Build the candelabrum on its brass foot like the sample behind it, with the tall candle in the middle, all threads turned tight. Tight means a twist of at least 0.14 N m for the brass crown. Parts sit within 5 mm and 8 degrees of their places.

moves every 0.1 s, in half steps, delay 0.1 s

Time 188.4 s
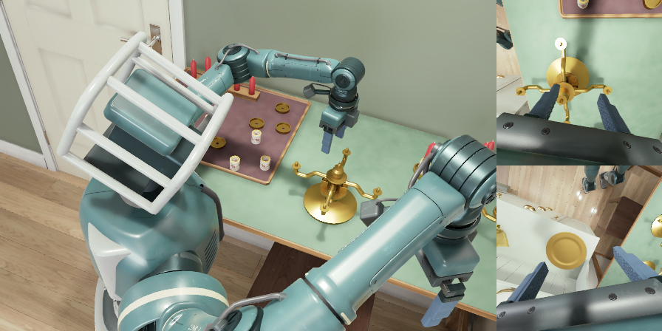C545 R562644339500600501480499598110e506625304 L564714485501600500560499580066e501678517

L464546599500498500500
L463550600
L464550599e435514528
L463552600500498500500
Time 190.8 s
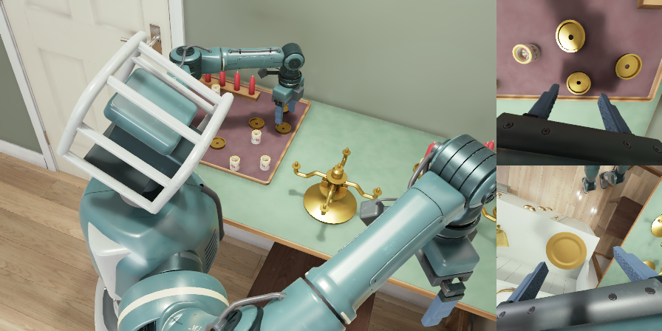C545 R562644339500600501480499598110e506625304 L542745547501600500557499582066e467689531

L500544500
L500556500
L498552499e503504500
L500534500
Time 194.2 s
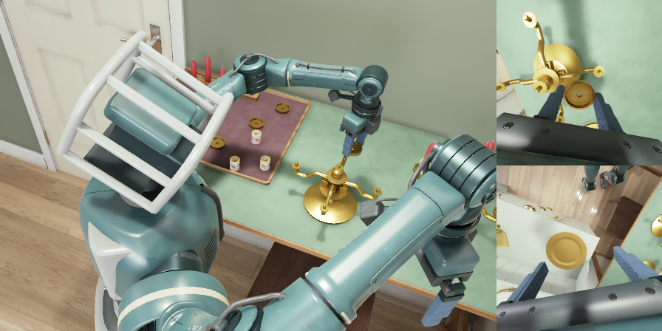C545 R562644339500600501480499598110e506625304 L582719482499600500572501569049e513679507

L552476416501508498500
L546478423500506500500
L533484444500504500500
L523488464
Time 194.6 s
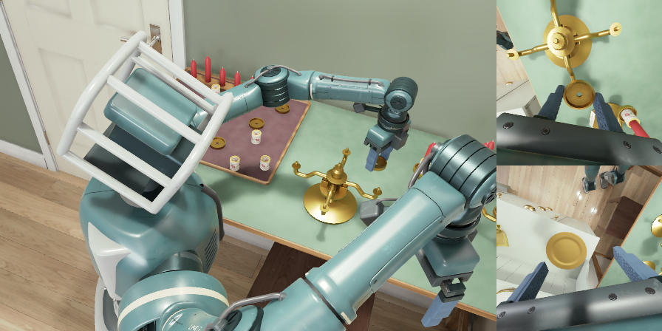C545 R562644339500600501480499598110e506625304 L592714466499600501575501566049e525675490

L510494485
hold
hold
hold
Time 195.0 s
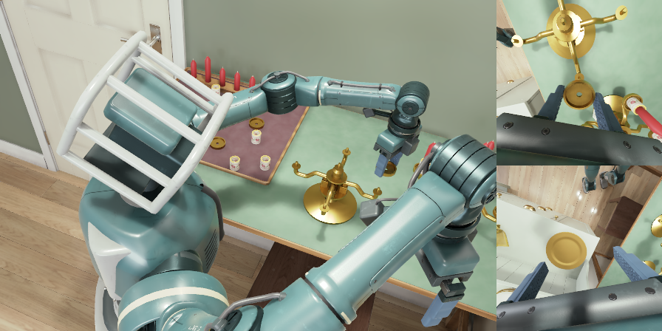C545 R562644339500600501480499598110e506625304 L596712459499600501576500565049e527674484

hold
L500510500e497496503
L502522501
L502540501
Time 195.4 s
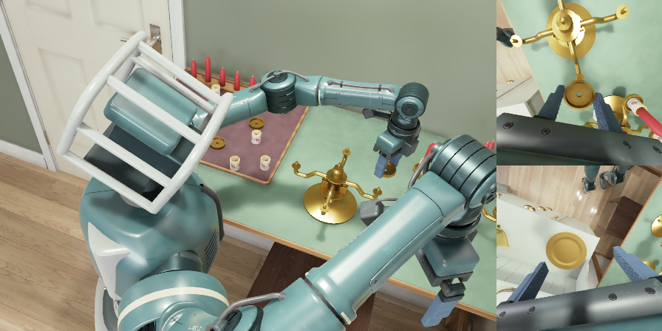C545 R562644339500600501480499598110e506625304 L596714459499600501576500565049e527674485

L500554500
L500556500
L500550500
L500538500
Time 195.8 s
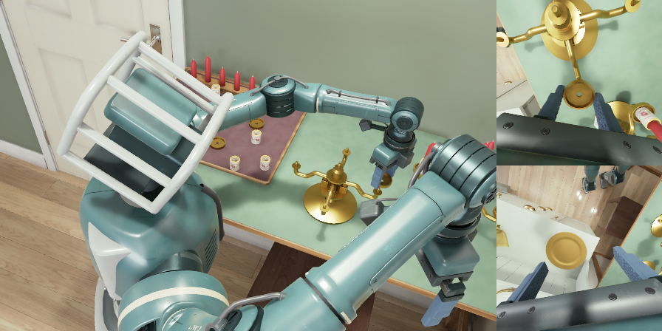C545 R562644339500600501480499598110e506625304 L596724460499600501576501565049e527679486

L498526499
L500520500
L500520500
L499520502
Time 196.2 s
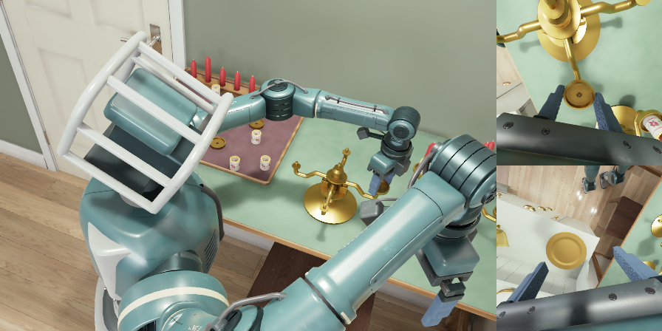C545 R562644339500600501480499598110e506625304 L596730459499600500576501565049e527682487

L499518502
hold
L500504500
hold
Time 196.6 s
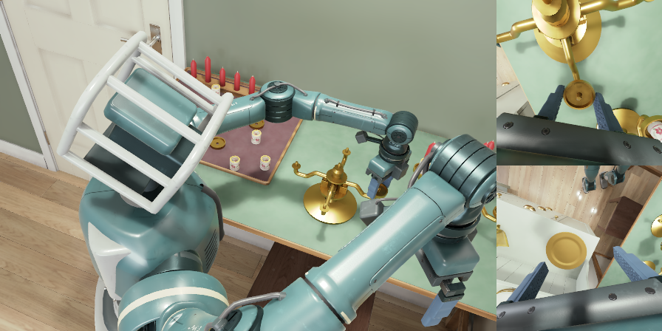C545 R562644339500600501480499598110e506625304 L596733460499600500576501565049e527684488

hold
L501500498500500500512
hold
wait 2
L500492500
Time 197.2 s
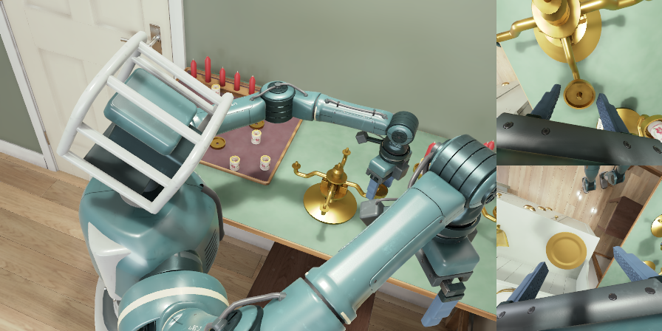C545 R562644339500600501480499598110e506625304 L596733459499600501576501565061e527684488

L500480500
L500456500
L500430500500502500500
L491412511498504499505e492452506
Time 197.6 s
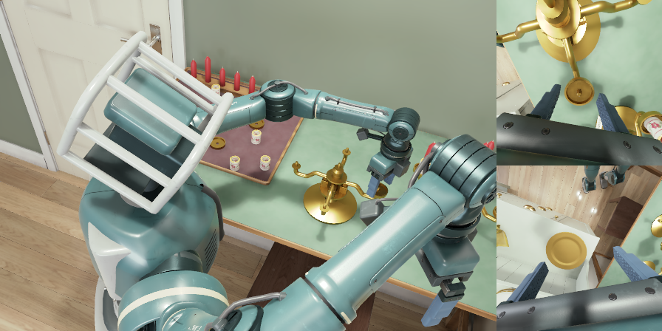C545 R562644339500600501480499598110e506625304 L596730459499600501576501565061e527682487

L475414529500504500500
L458436554500506500500
L442472572500506500500
L433500585500506500500
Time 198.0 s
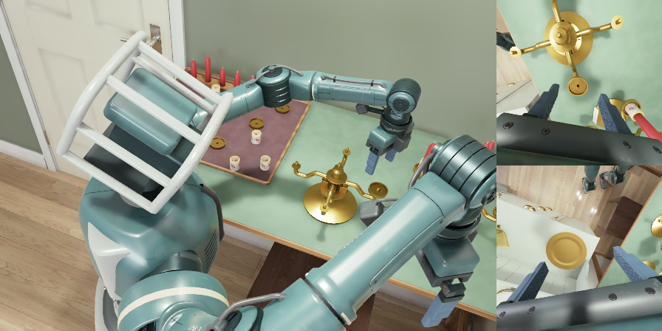C545 R562644338500600501480499598110e506625304 L591712465499600501578500562066e523674492

L429516587499506502500
L431526585499506502500e430514580
L432530584500506500500
L433532582500506500500
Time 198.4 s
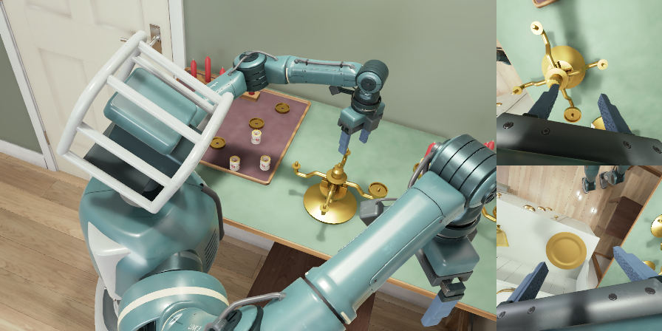C545 R562644339500600501480499598110e506625304 L577714483500600500581500559066e509677511

L433532582500508500500
L433532582500508500500
L432532584500506500500
L432532584499506502500
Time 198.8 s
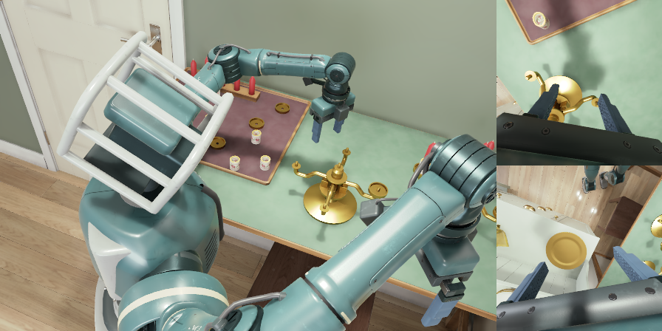C545 R562644339500600501480499598110e506625304 L563721500501600500584499555066e492682523

L435532584499506502500
L435534584500506500500
L433534582500506500500
L432532584500506500500
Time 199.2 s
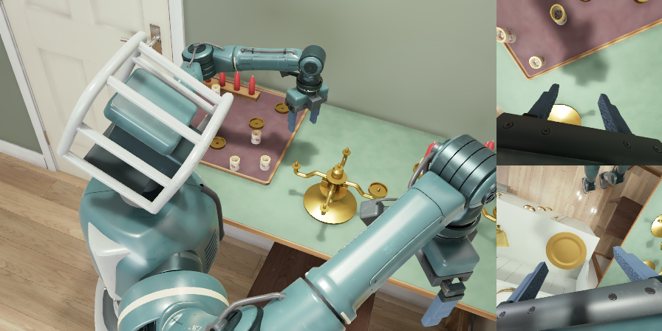C545 R562644339500600501480499598110e506625304 L548728517501600500586500551066e475685530

L433530582500506500500
L433532582502506501500
L433532582500506500500
L436534579500506500500
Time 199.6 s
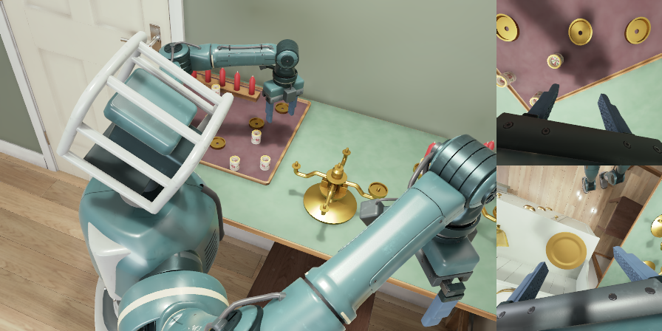C545 R562644339500600501480499598110e506625304 L534734535501600500588499547066e459687532

L440538575500506500500
L453536557
L471532536500502500500
L488522516
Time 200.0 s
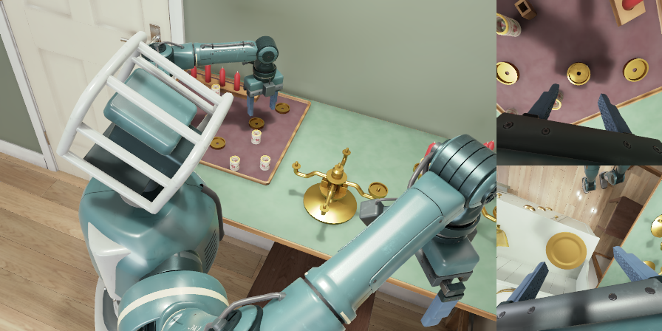C545 R562644339500600501480499598110e506625304 L522742549501600500590499543066e448688531

L496510505
hold
hold
L501510498
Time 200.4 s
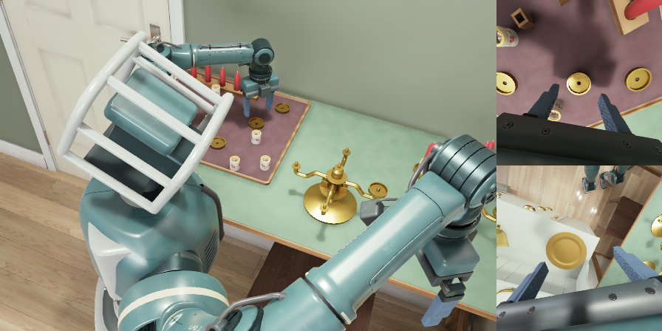C545 R562644339500600501480499598110e506625304 L520745551501600500590499543066e447688531

L501524498
L501544498
L500556500
L498550499
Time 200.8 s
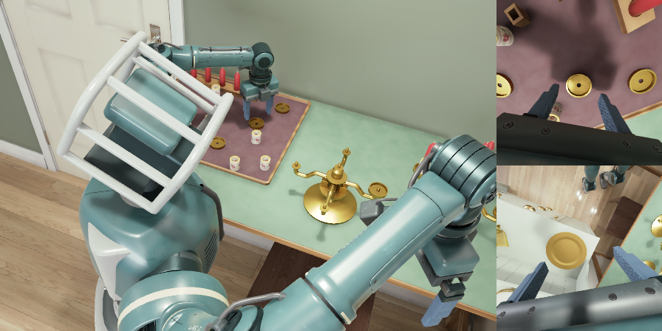C545 R562644339500600501480499598110e506625304 L520750551501600500590499543066e447688531

L498534499
L500518500
hold
hold
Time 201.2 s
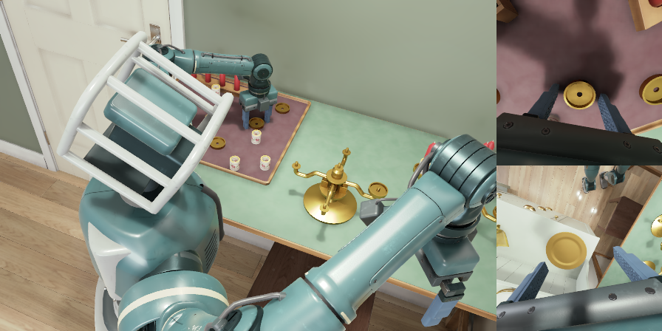C545 R562644339500600501480499598110e506625304 L520757551501600500590499543066e448689531

L500498500500500500478
hold
hold
hold
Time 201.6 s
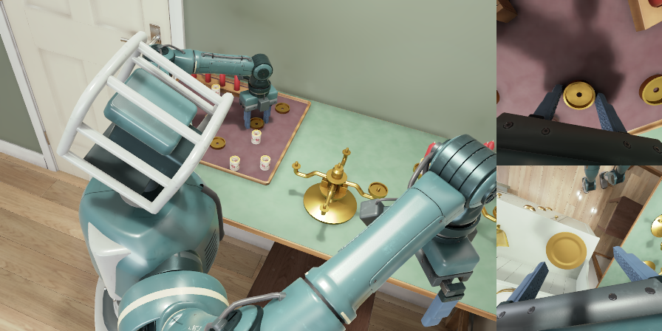C545 R562644339500600501480499598110e506625304 L520757551501600500590499543052e448689531

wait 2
L500498500
L500488500
L503472497
L506448484
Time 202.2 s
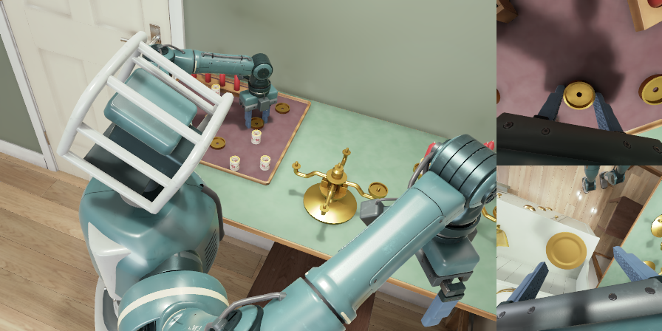C545 R562644339500600501480499598110e506625304 L520757551501600500590499543049e448689531

L511430470
L519424448
L525430429
L530440414
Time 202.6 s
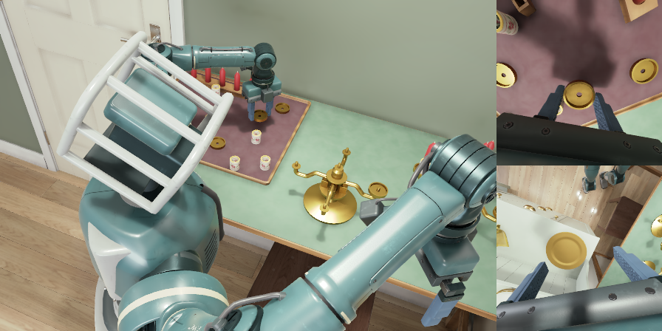C545 R562644339500600501480499598110e506625304 L522746547501600500590499543049e448688531

L532450409500502500500
Re500498500 L535458406e538490502
L535464403500500500500
L535468403
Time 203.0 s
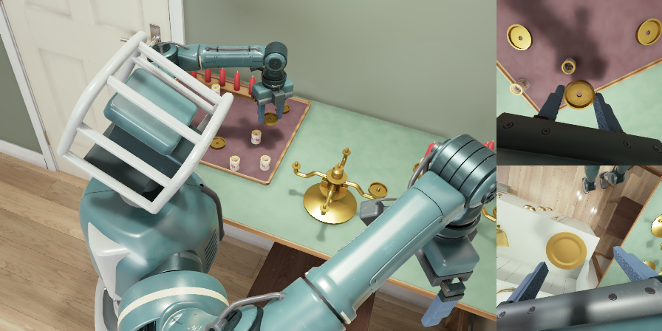C545 R562644339500600501480499598110e506625304 L529733527501600500591499542049e454687532

L534476400
L536476398500500500500
L536476398
L536476398
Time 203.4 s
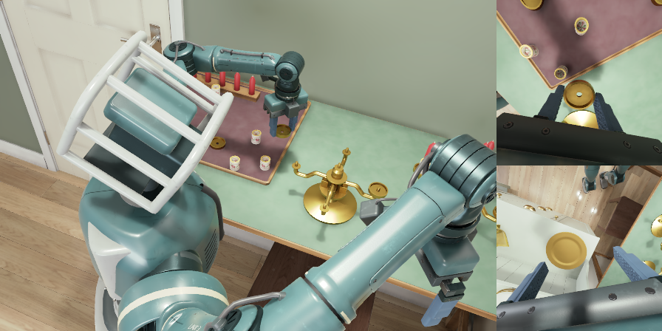C545 R562644339500600501480499598110e506625304 L537727506501600501590499543049e466685531

L537476400e581482478
L536476401
L536476401
L534478400501500498500
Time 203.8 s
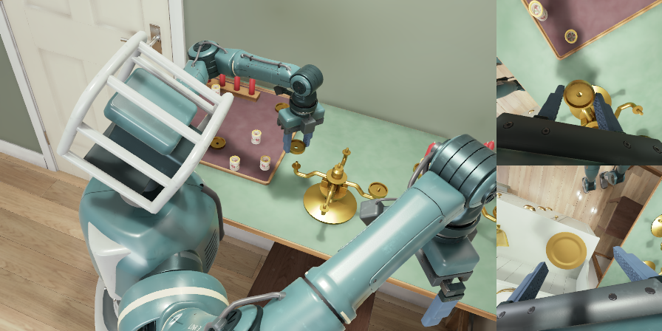C545 R562644339500600501480499598110e506625304 L543722488501600501590499543049e483682527

L536476398
L536476398e579474447
L536476401
L533478407
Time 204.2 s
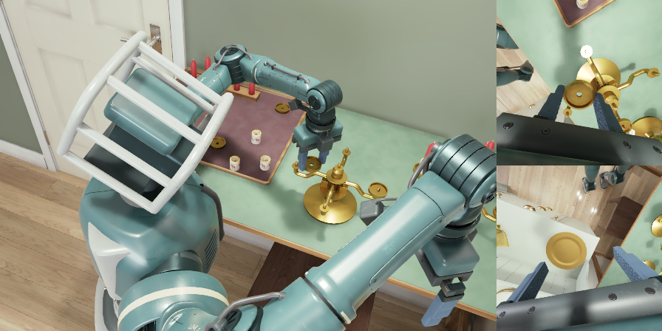C545 R562644339500600501480499598110e506625304 L551717467501600502590498543049e501678517

L528482416
L523486438
L513490461
L506494484
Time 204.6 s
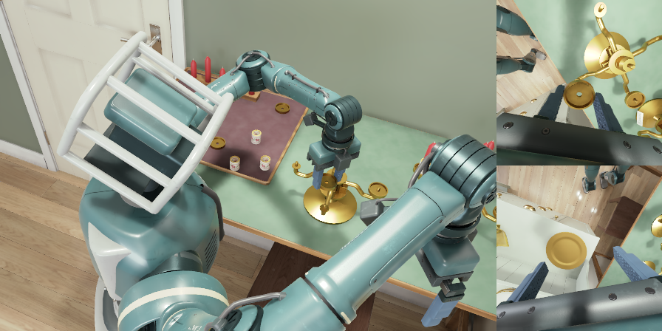C545 R562644339500600501480499598110e506625304 L558713447501600502590499543049e514675505

L501498496
hold
hold
hold
L500510500
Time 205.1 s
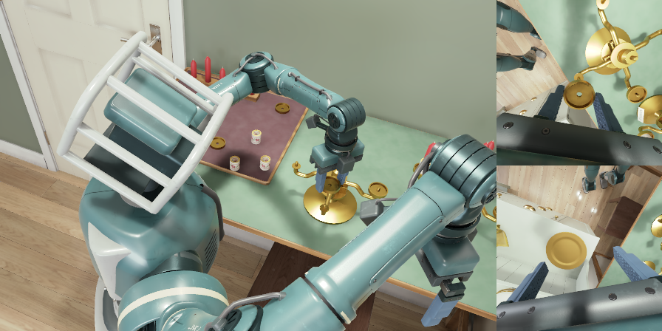C545 R562644339500600501480499598110e506625304 L559712445501600501590498543049e515674504

L500522500
L500540500
L500552500
L502556501497500500500
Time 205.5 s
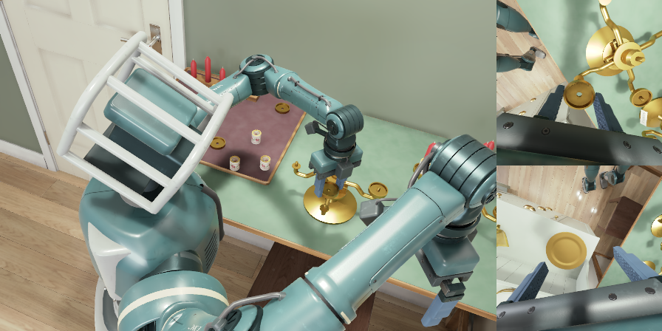C545 R562644339500600501480499598110e506625304 L559717445501600501590498543049e515677504

L500552500
L500536500
L500524500e500502500
L500520500e500502500
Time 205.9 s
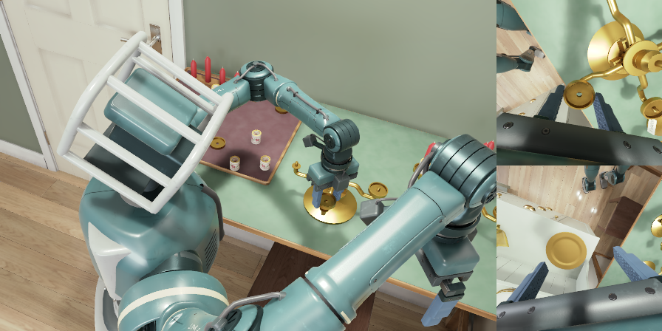C545 R562644339500600501480499598110e506625304 L559727445501600500590499543049e515682506

L500520500
L500520500
L500518500
hold
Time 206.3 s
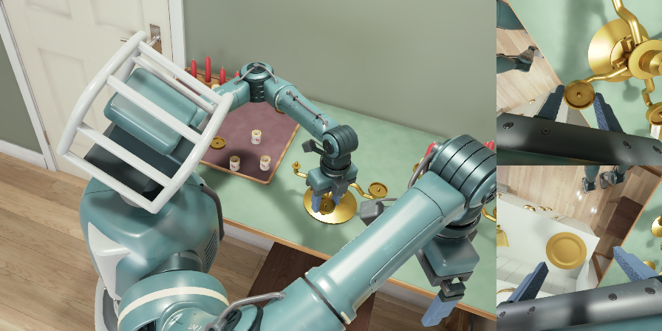C545 R562644339500600501480499598110e506625304 L559732445501600500590499543049e515683506

L500504500
hold
hold
L500500500500500500512
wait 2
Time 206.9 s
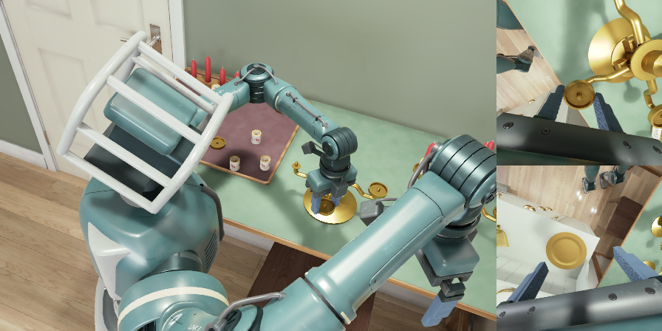C545 R562644339500600501480499598110e506625304 L559733445501600500590499543051e515684506

hold
L500492500
L500480500
L492462509
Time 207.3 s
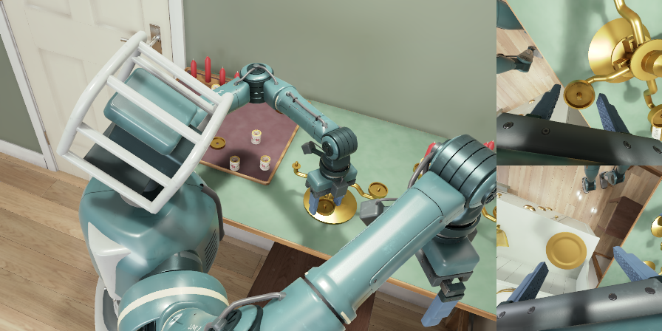C545 R562644339500600501480499598110e506625304 L559732445501600500590499543061e515684506

L479444527
L461444548500500500505
L442464569
L432488584
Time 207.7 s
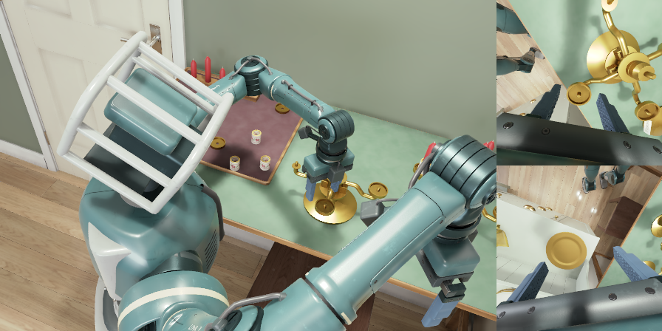C545 R562644339500600501480499598110e506625304 L555723450501600500590499543065e510680510

L428502588e408506566
L428512586e398506562
L428518586
L429520584
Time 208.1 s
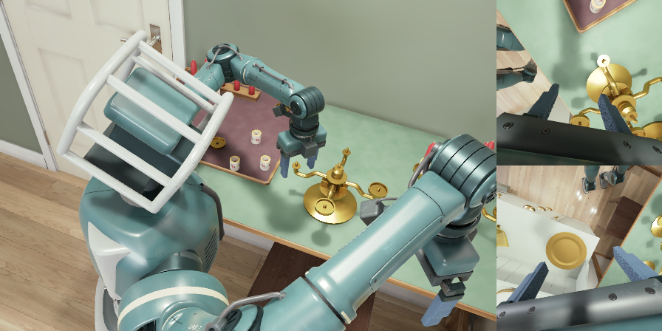C545 R562644339500600501480499598110e506625304 L540722467502600500590498543066e491681524

L429522584
L429522584
L431522585
L431522585
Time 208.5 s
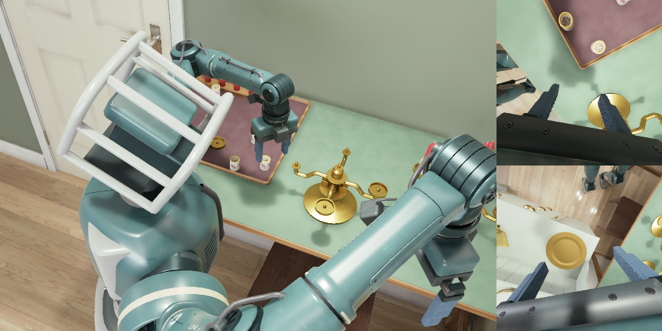C545 R562644339500600501480499598110e506625304 L525726485502600500590498543066e466685531

L430522583500500503500
L429522584
L429522587
L431524585500500500500
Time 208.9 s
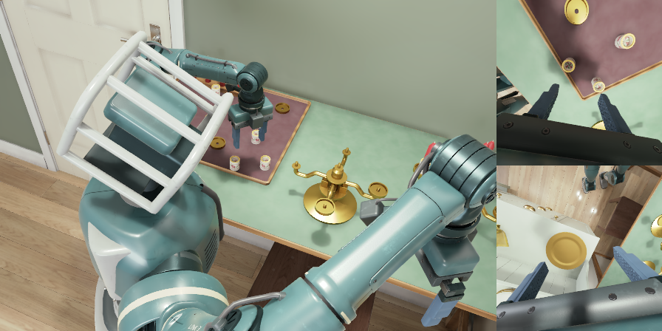C545 R562644339500600501480499598110e506625304 L512731500501600500590499543066e440686530

L430526583e403506465
L434532578e417506464
L441542571e433502468
L457544552e457498476
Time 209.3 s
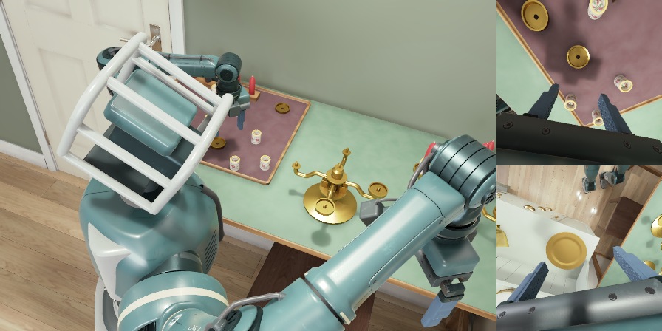C545 R562644339500600501480499598110e506625304 L496737519501600500590499543066e420687522

L475538529
L491526511
L497512503
hold
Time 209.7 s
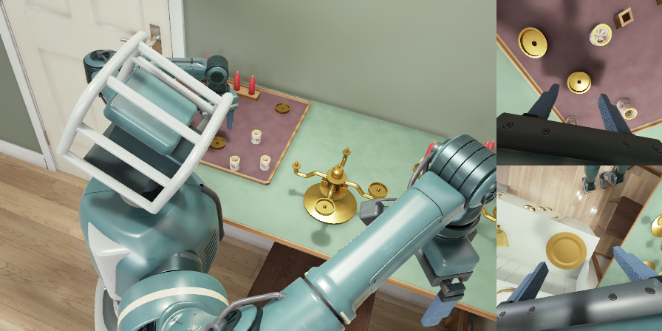C545 R562644339500600501480499598110e506625304 L490744527501600500590499543066e414687519

hold
hold
L501510498
L501524498
L501544498
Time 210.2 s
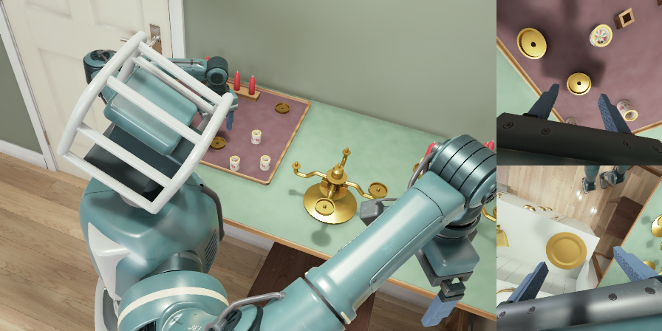C545 R562644339500600501480499598110e506625304 L489746527501600500590499543066e414687519

L502554501
L500548500
L500534500
L500516500
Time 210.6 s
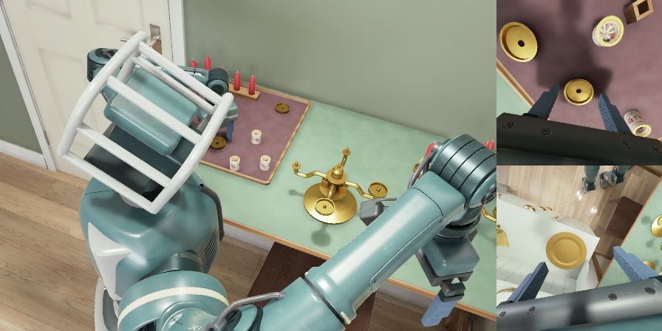C545 R562644339500600501480499598110e506625304 L490755527501600500590499543066e415686520

hold
L500500500
L500500500500500500478
hold
hold
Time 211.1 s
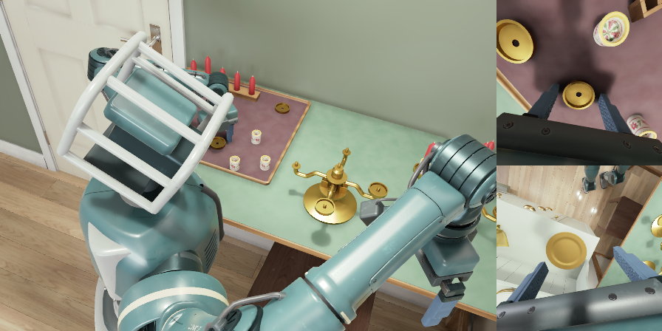C545 R562644339500600501480499598110e506625304 L490757527501600500590499543066e416686520

hold
hold
hold
L500498500
L500488500
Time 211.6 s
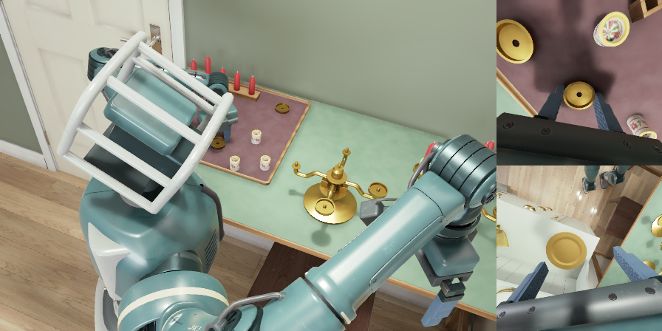C545 R562644339500600501480499598110e506625304 L490757527501600500590499543049e416686520

L507472498e502508501
L530454489e518512513
L555444479
L578444472
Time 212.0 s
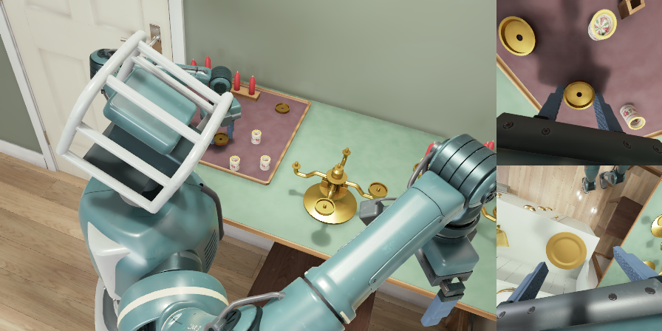C545 R562644339500600501480499598110e506625304 L494750525501600500590499543049e417687521

L590450470499500502500
L597456468
L601458466
L600460465
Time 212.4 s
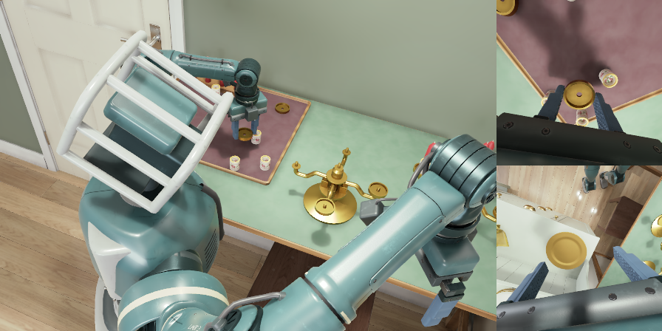C545 R562644339500600501480499598110e506625304 L510741520500600500590500543049e434687529

L600460465
L600460465
L600460465498500499500
L598460467e605482486
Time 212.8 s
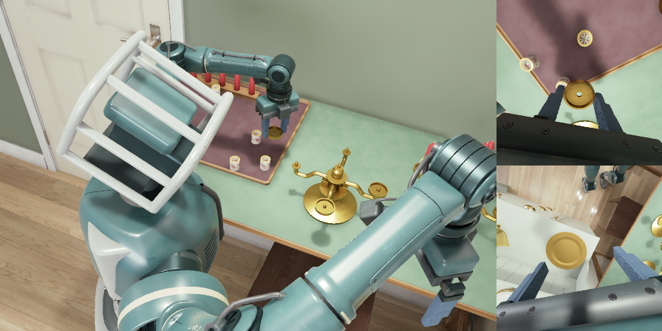C545 R562644339500600501480499598110e506625304 L531733513500600499590500543049e458686532

L598460467
L598458467500500500500
L600458465
L600460465
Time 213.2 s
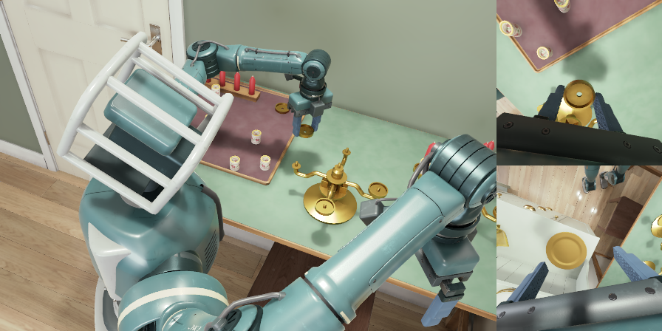C545 R562644339500600501480499598110e506625304 L554723505500600498590501543049e480682528

L597460465
L591462468
L583464472
L562474480
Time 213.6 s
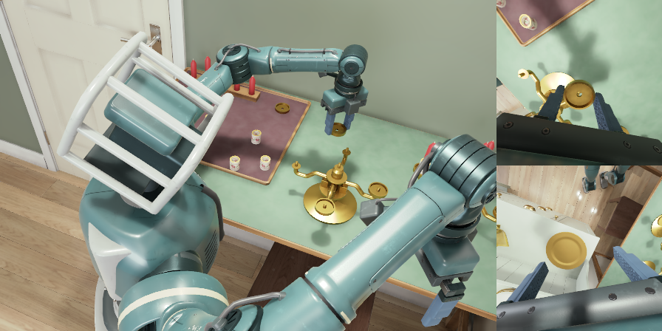C545 R562644339500600501480499598110e506625304 L571716499500600498590501543049e500678518

L539484486500500500500
L517494496
L506498500
hold
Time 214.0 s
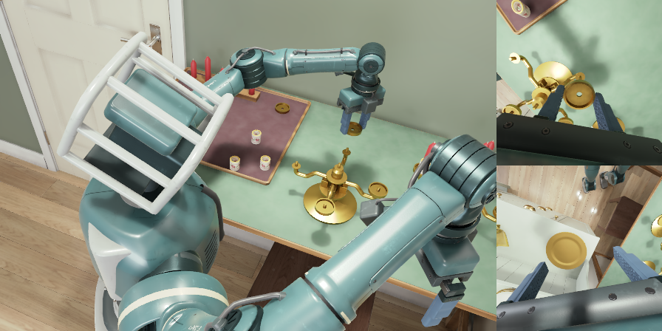C545 R562644339500600501480499598110e506625304 L581712496499600498590501543049e509676510

hold
L500510500e497500503
L500522500e496502505
L499540502
L500552503498500499500
